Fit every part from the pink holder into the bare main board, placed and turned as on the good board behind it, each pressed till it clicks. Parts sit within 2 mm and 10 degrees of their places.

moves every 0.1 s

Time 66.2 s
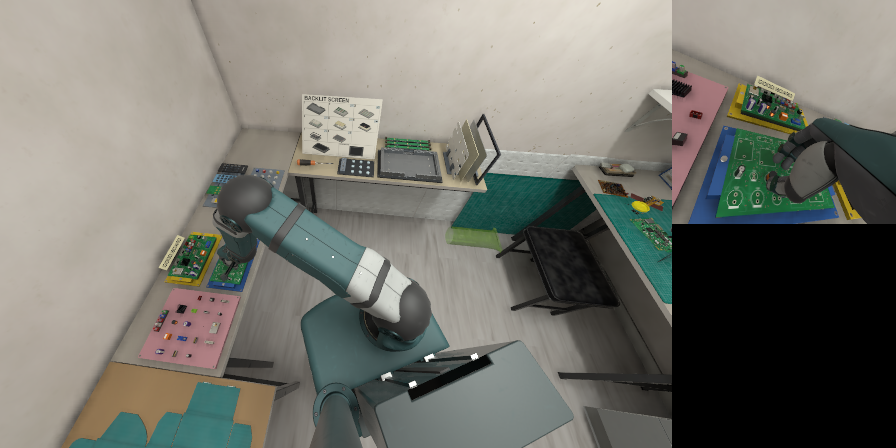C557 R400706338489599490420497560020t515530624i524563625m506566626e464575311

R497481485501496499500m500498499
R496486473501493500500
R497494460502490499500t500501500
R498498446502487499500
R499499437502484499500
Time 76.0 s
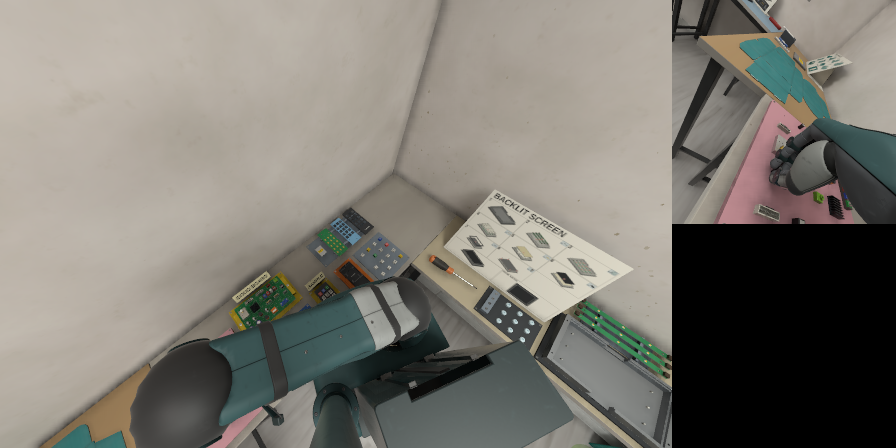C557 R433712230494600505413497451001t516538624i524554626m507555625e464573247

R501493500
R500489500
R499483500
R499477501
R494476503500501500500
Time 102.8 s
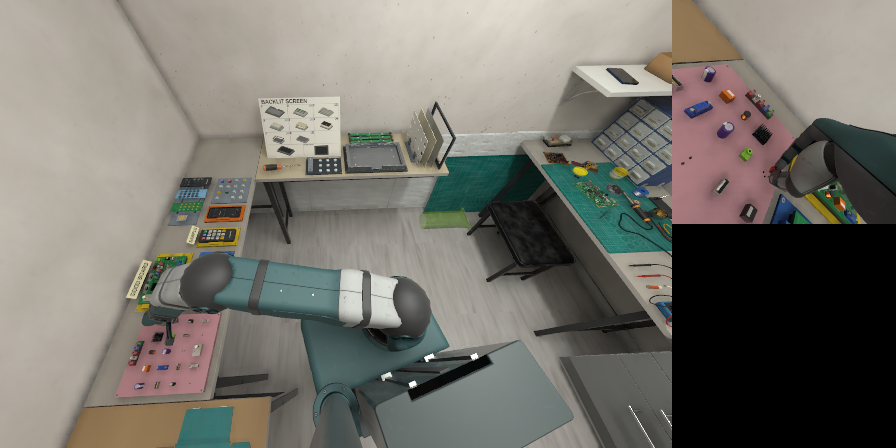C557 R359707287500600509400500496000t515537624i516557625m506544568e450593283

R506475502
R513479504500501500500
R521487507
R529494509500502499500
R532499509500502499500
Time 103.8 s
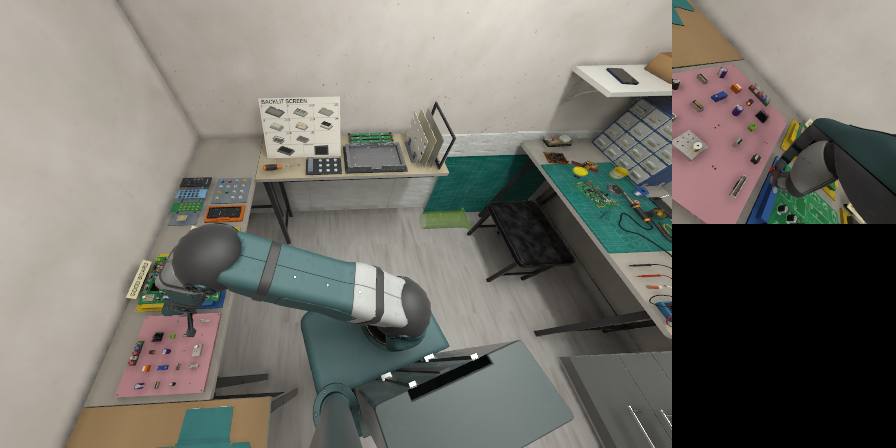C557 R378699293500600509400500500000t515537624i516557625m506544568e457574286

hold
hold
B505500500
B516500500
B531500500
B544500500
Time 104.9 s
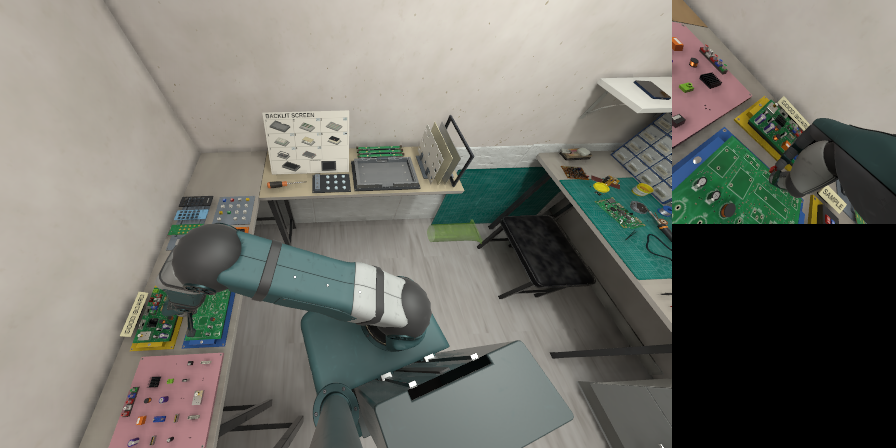C557 R378699293500600509400500500000t515537624i516557625m506544568e457574286

B542500500
B528500500
B513500500
hold
hold
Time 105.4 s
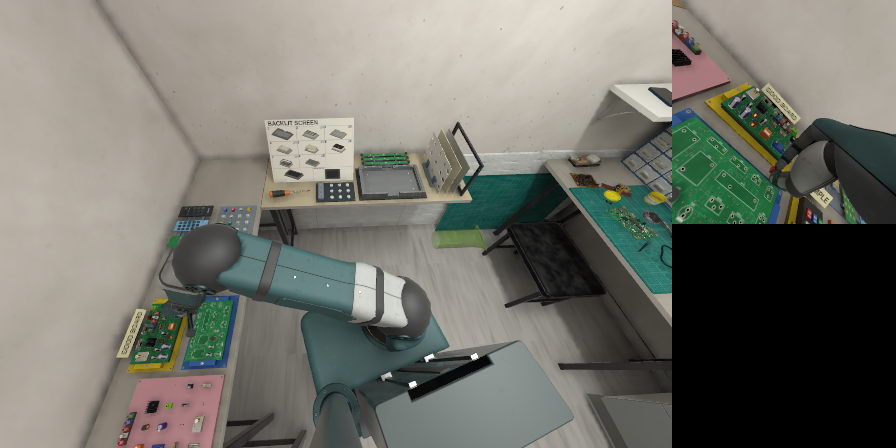C557 R378699293500600509400500500000t515537624i516557625m506544568e457574286

hold
hold
R500503501
R500506501
R500511502
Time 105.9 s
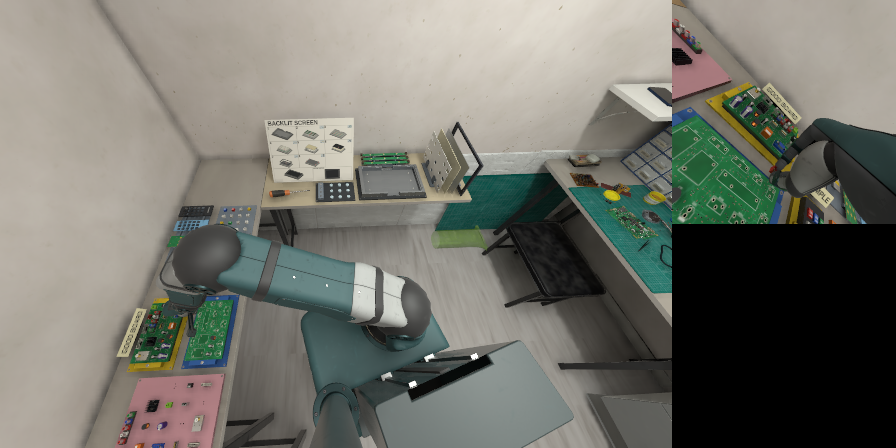C557 R378700293500600509400500500000t515537624i516557625m506544568e457575286

R500515501
R501516500
R501516500
R500513500
R500509500
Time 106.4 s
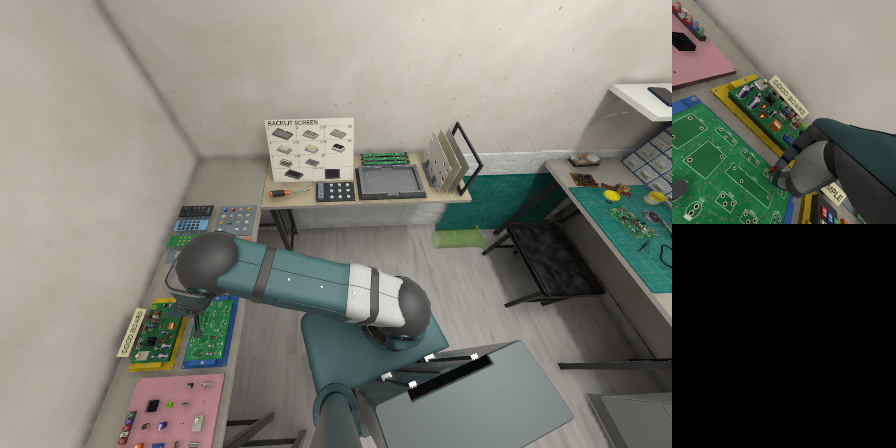C557 R378708293501600509400501500000t515537624i516557625m506544568e454581287

R500504500
hold
hold
hold
R500501500
R500501500500501500500
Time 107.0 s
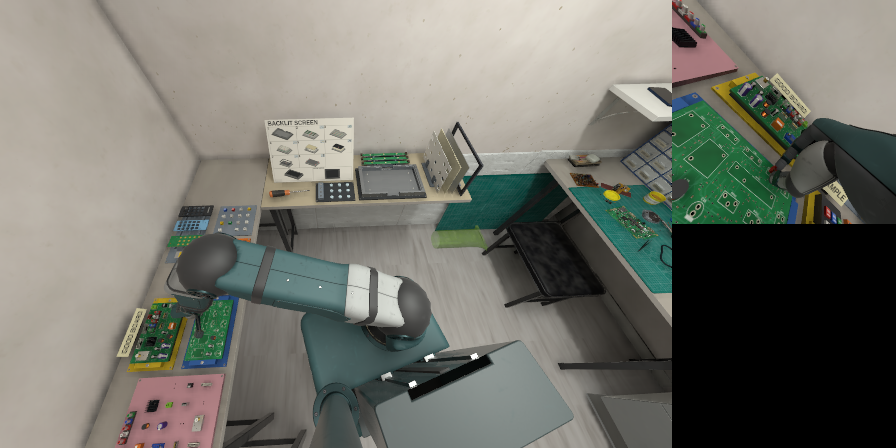C557 R378710293500600509400500500000t515537624i516557625m506544568e454583287

R500502500
R500502501t501504499
R500502500
R500502500
hold
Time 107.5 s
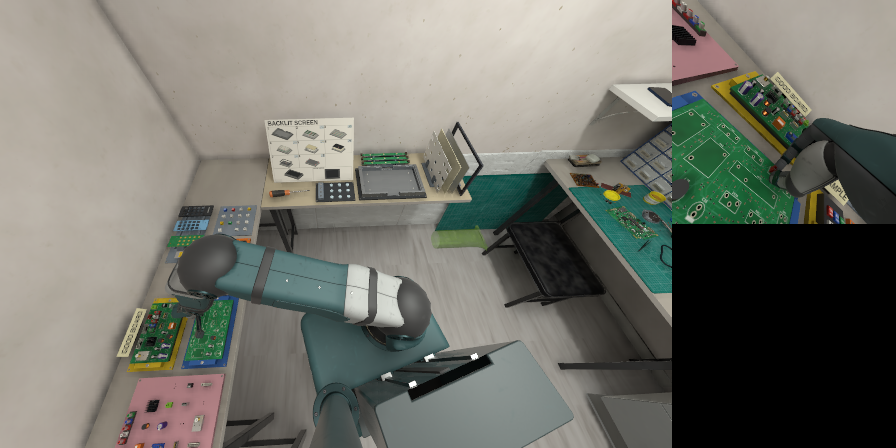C557 R378711293500600509400500500000t515538624i516557625m506544568e453584287

hold
R501500500500500500500t500503499i500498499
Rt500501500i500499500
R500500500t500499500i500501500
Rt500497500i500502500
hold
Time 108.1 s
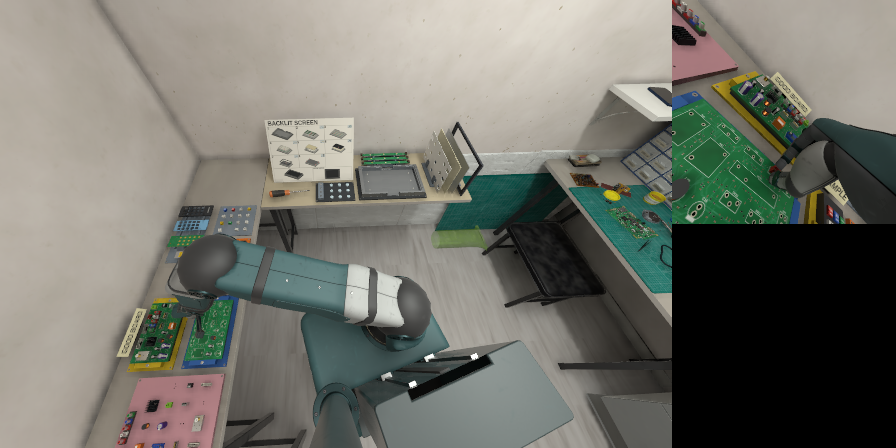C557 R378711293500600509400500500000t515536624i516558625m506544568e453584287

hold
Rt500499500m500500502
R500497500t500498500i500502500
R500494500m500500502
R500492500m500500502
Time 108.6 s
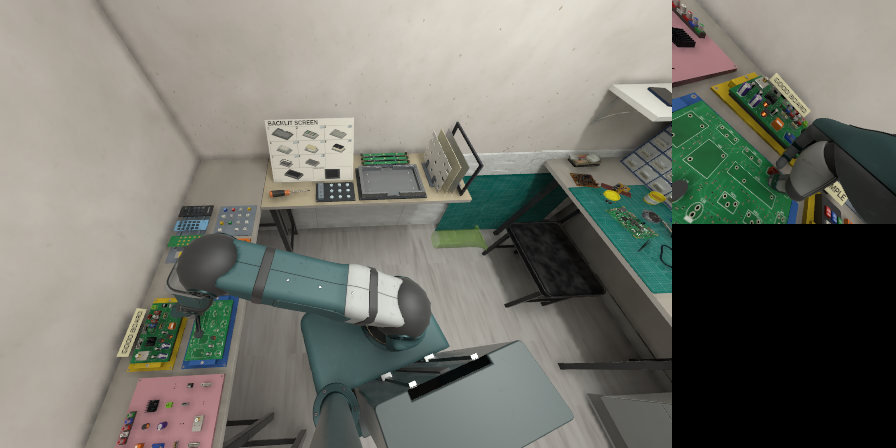C557 R378709293500600509400500500004t515533624i516560625m506544570e454583287

R500492500m500500502
R500495500i499501501m500500502
Rm500500502
Rm500500502
hold
Rt500503501i501493500m500500501
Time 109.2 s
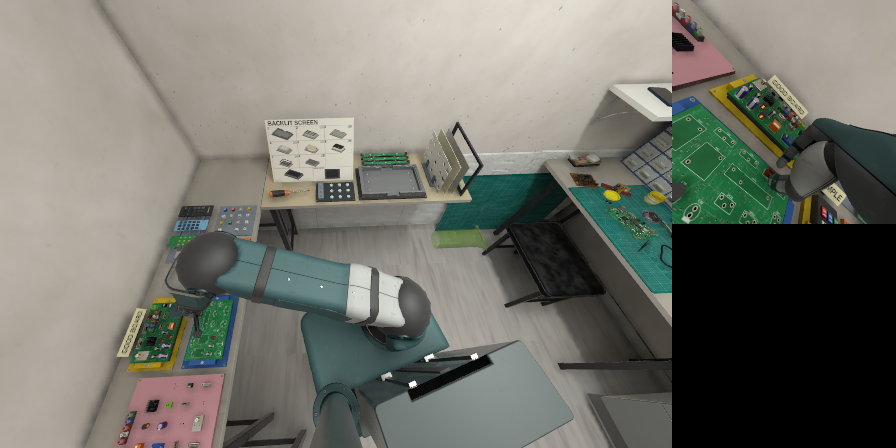C557 R378708293500600509400500500004t515533624i515561626m507544573e454581287

hold
Rt500504500i501493499
R500500500t500506500i501493499
R500502500
R500505500t500505500
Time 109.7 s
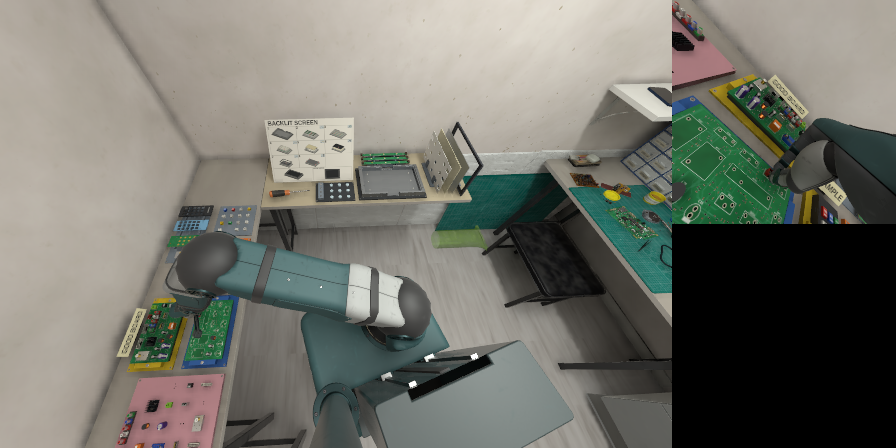C557 R378708293500600509400500500000t515539625i517552626m507544574e454581287

R500506500t500503499i501496499
R500505500t501511496i502488496m500500499
R501506500t502521491i504479491m500500497
R501507500t503527488i505474487
R501507500t502520492i503482492m500500497
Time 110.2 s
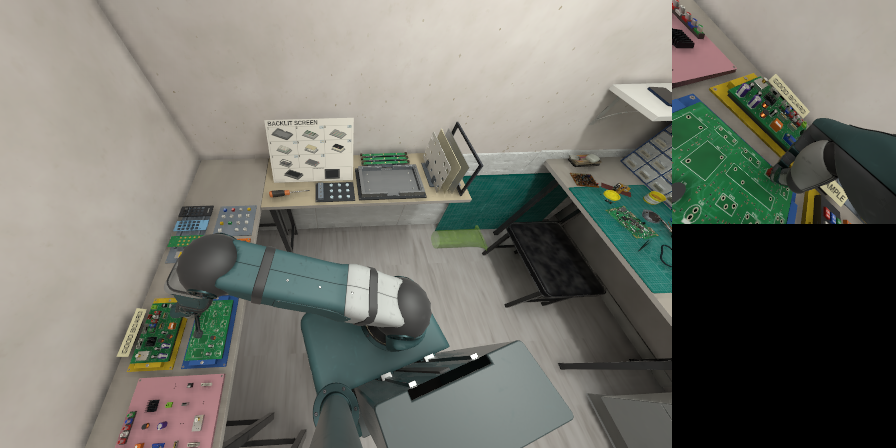C557 R377710293500600509400500500000t514540624i517549625m507544571e453583287

R501508500t502517494i503485494m500500497
R501509500t503518493i503485493m500500497
Rt502517494i502485494m500500497
Rt502516495i502487495m500500497
Rt504528488i505476488m500500497
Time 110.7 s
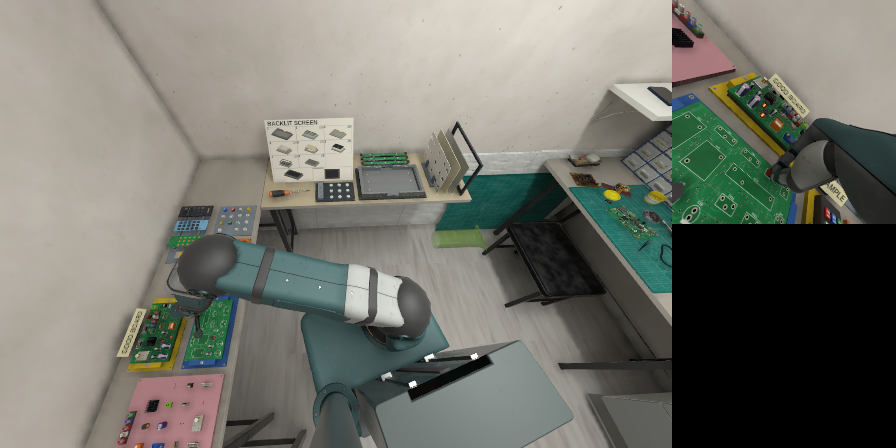C557 R377710293500600509400500501000t515540625i519549625m507544567e453583287

Rt501511497i500493497
Rt501503500i500502501m500500502
Rt502508498i501497499m500500505
R499501500500500500500t504528488i504477488m500500504
R500502500t503520492i503484493m500500503
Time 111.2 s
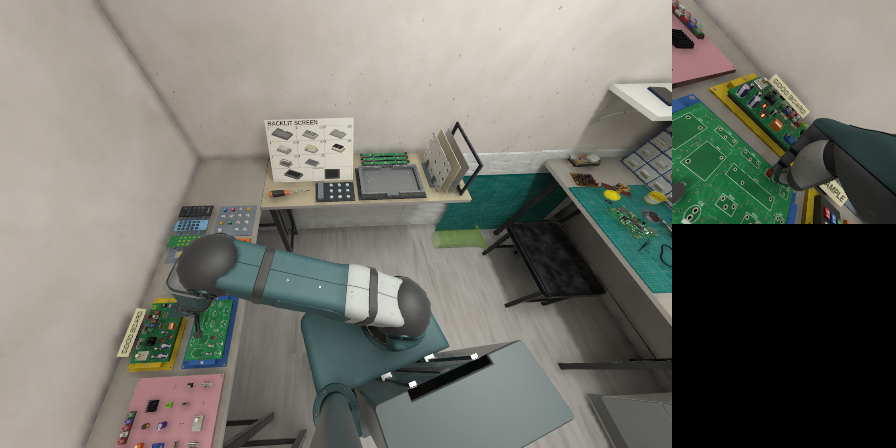C557 R377709293500600509400500500000t513541625i517549625m507544570e453583287

R501504500t502504497i500501499m500500503
Rt502493500i498513502m500500504
Rt502491500i498511500m500500504
R501501500t502491501i499508500
R502498500t502490502
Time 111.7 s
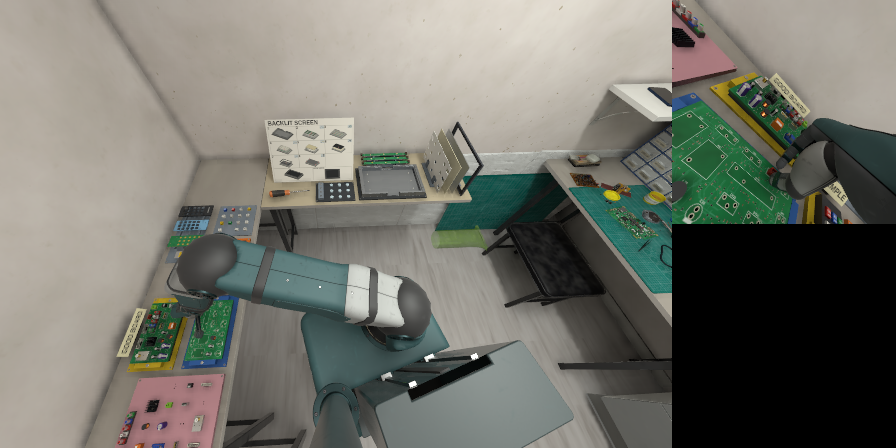C557 R378710293500600509400500500002t515535624i516560625m507544574e454583287

R500491500
R500485500t500499500
R503480498498502498500
R505479494496505497500
R509485489492509495500
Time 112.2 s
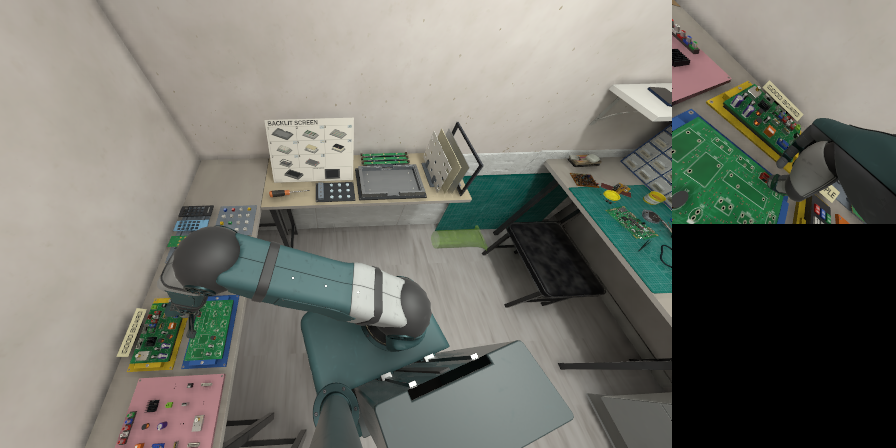C557 R379702292502600506400502504005t515532624i516561625m507544575e456576286

R514493484488514493500
R519497479485520490500
R523499476483524487500
R527500475484527486500
R528501476485529486500
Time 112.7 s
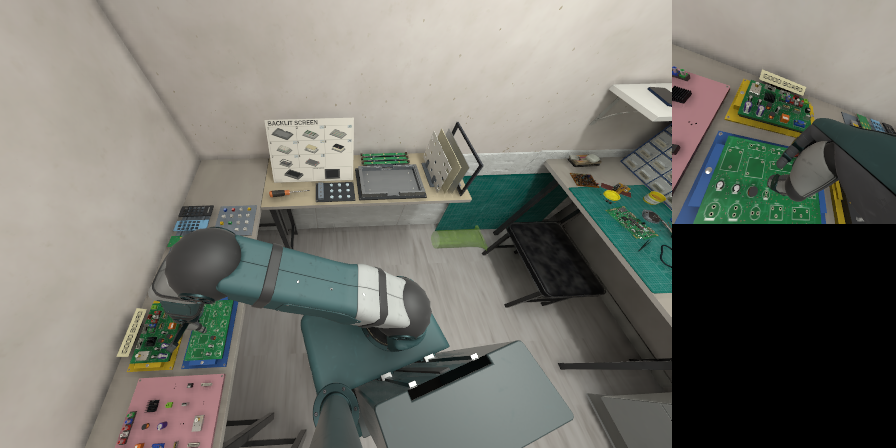C557 R392700279518594472413528541005t515532624i516561625m507544575e459571282

R529501477487530485500
R530501478489530484500
R531500481491531484500
R532500483494531484500
R532501485496531484500
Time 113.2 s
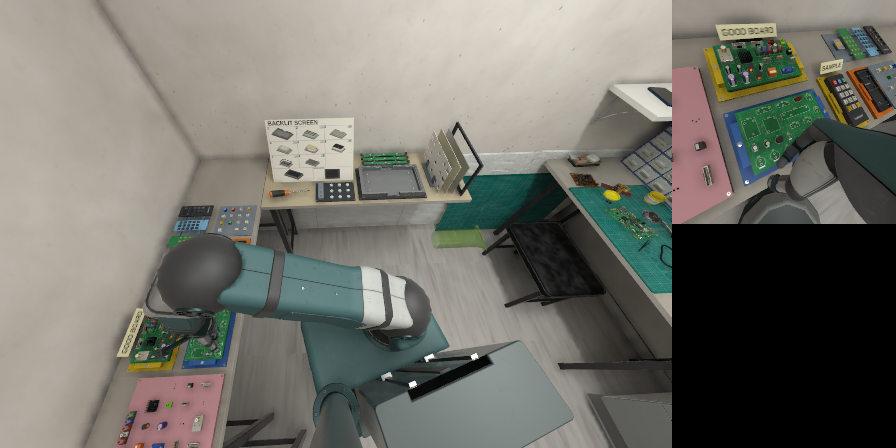C557 R408700267518582446459556572005t515532624i516561625m507544575e461567277

R532501487498531485500
R533500489500532485500
R533500491502532484500
R533499492505531484500
R532499494507531485500
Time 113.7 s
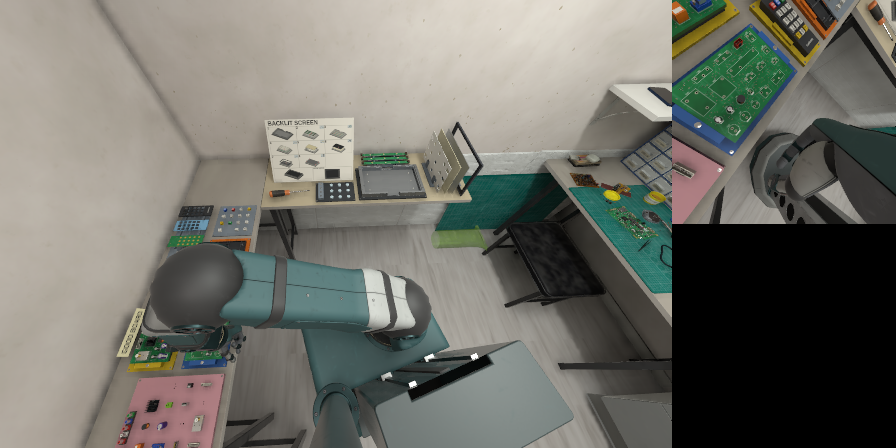C557 R425700262507581441521556580005t515532624i516561625m507544575e463564273

R532499496509531485500
R532499498511530485500
R531499499513529485500
R531500500515529486500
R530500501517528487500
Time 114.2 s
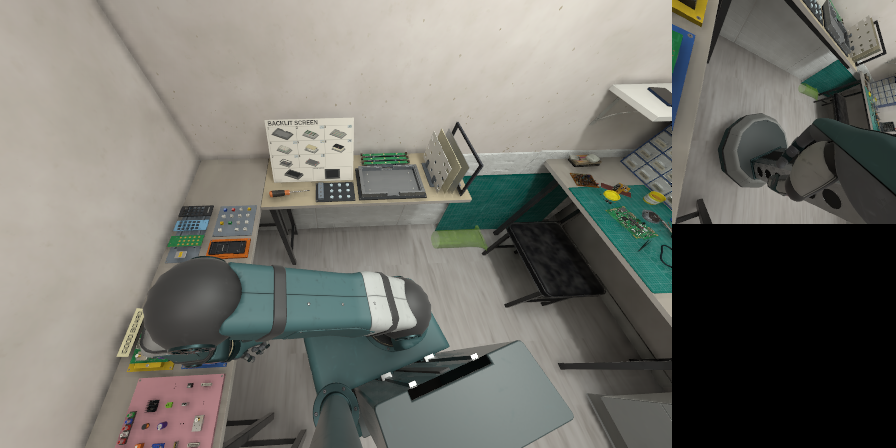C557 R442700262500592460573527563005t515532624i516561625m507544575e464564268

R528499502518526488500
R523499502517521489500
R518500502514517491500
R513500502510511494500
R508500502506507497500
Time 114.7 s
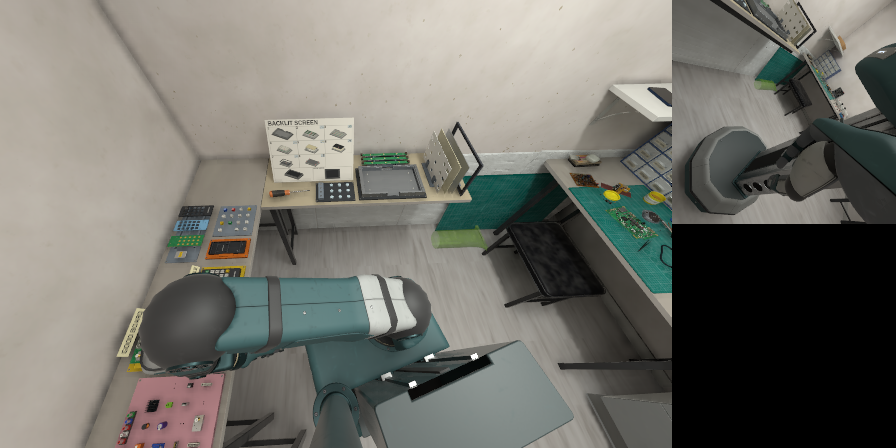C557 R452700263506599484592501540005t515532624i516561625m507544575e462567264

R504500501503503499500
R501500500
hold
hold
B500500501
B500500510
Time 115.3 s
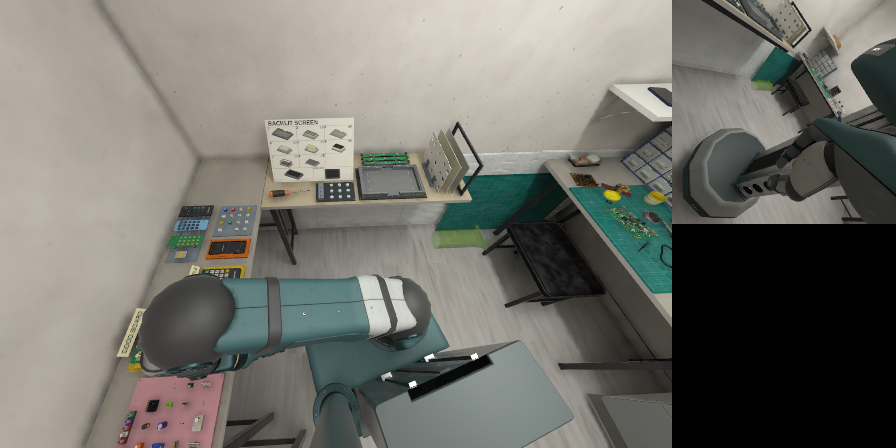C557 R452700263506599486592500538005t515532624i516561625m507544575e462568264

B500500527
B500500545
B500500557
R500500499 B500500562
B500500559
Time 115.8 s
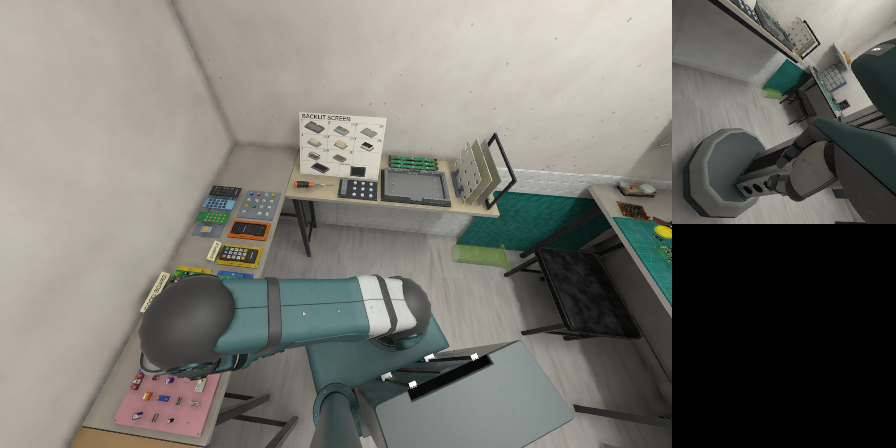C557 R452700263506599486592500538005t515532624i516561625m507544575e462568266

B500500548
B500500532
B501500514
B505500507
B512500511
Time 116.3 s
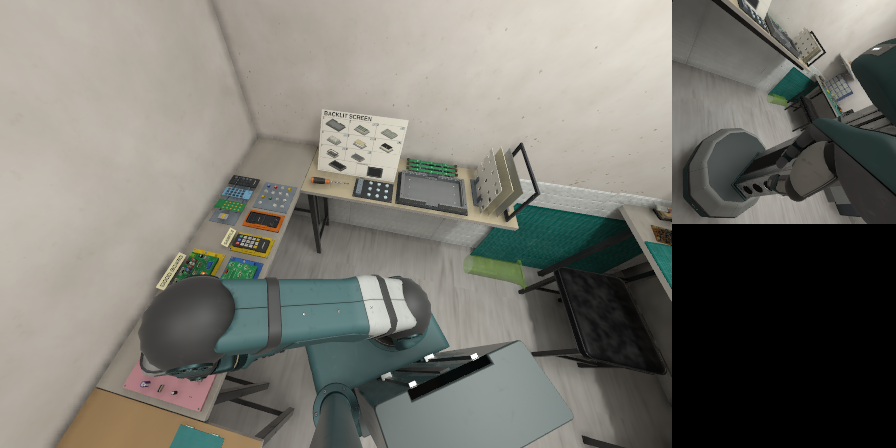C557 R452700263506599486592500538005t515532624i516561625m507544575e462568264

R500500502 B520500521
R500500501 B529501530
B536501539
B544502546
B550502553
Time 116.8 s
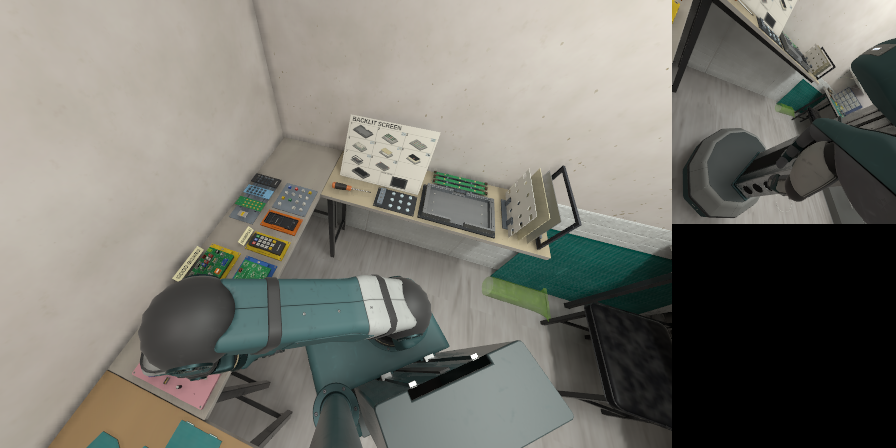C557 R452700264506599486592500538005t515532624i516561625m507544575e463568263

B556503559
B561504565
B566504570
R500500500 B569504571
B571505574
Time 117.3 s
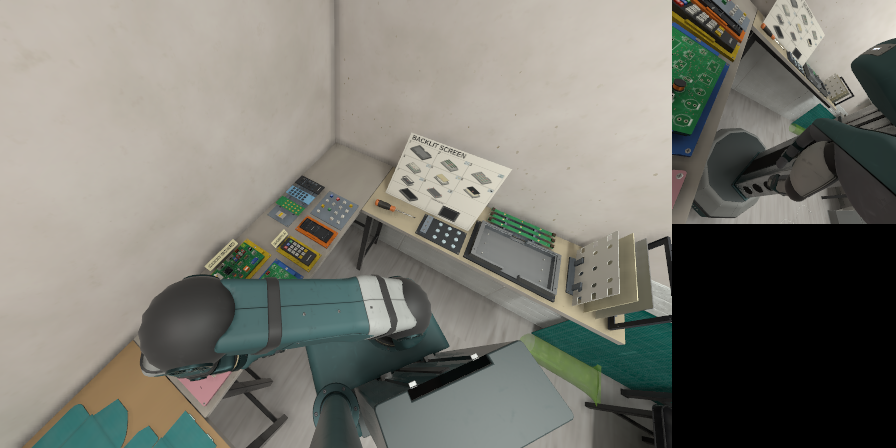C557 R452700263506599486592500539005t515532624i516561625m507544575e463568262

B572505576
B572505576
B571505575
B570505574
B568505570
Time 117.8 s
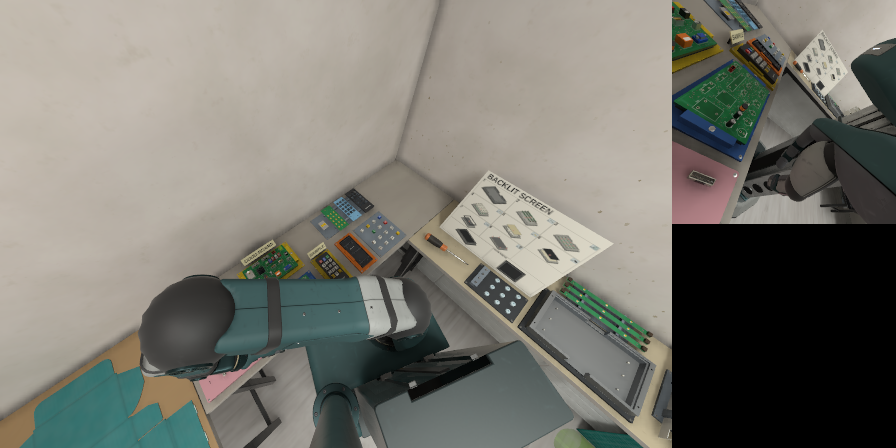C557 R452700263506599486592500539005t515532624i516561625m507544575e463568262

B564505567
B559504561
B554503554
B548503549
B542503544
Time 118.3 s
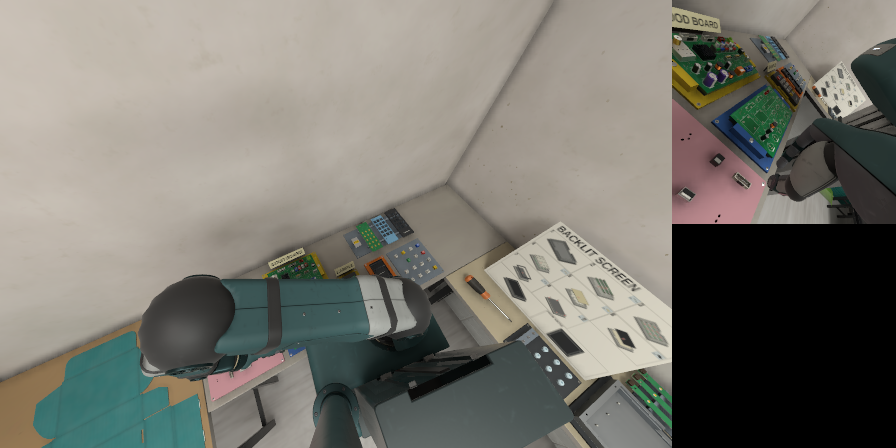C557 R452700263506599486592500539005t515532624i516561625m507544575e462568263

B534502535
B526501525
R500500500 B518501517
B509501510
hold
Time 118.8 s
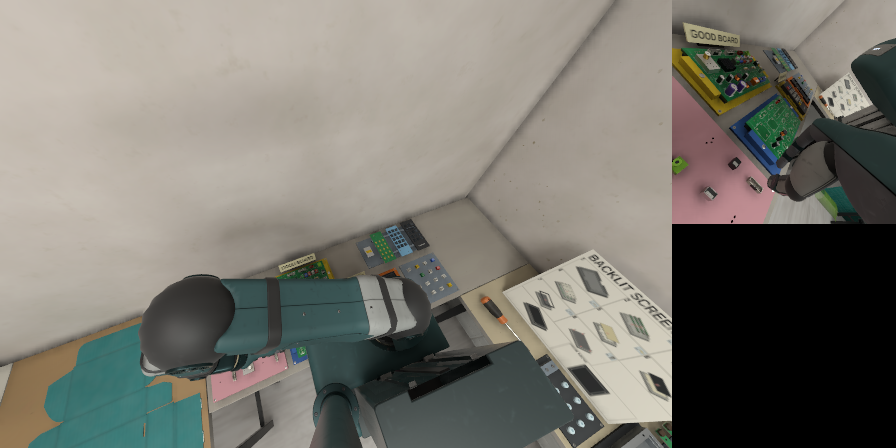C557 R452700263506599485592500538005t515532624i516561625m507544575e462568263

R501499500
hold
R500500501
hold
hold
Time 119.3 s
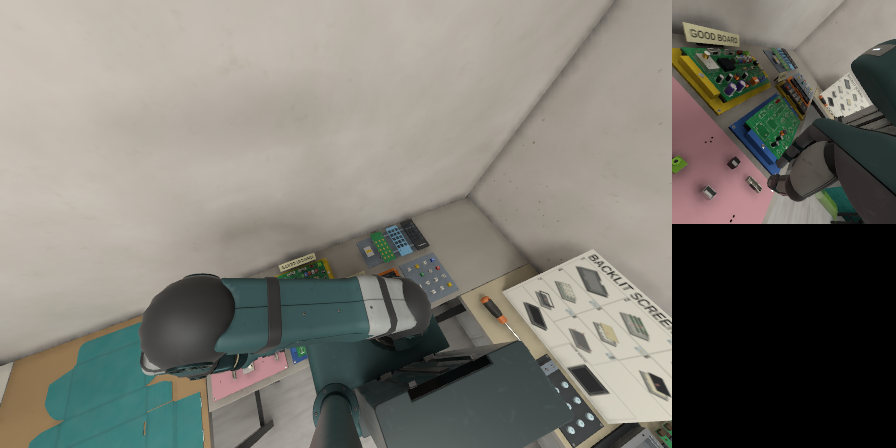C557 R452700264506599485592500538005t515532624i516561625m507544575e462568264

hold
hold
R499503497501500501500t500499500i500501500 B500500500
R498507494502501501500
R498511494502501501500
